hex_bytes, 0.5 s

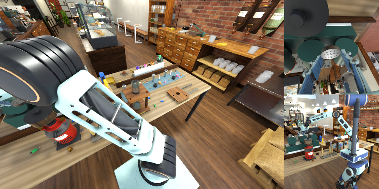R -646 361 326, -51 74 44, -66 0 -75, 58. Base. Head -32 45. Camera 723, 0 71 71, 100 0 0

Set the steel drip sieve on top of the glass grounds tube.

9192AF6207B77F77B1A62800800800800800
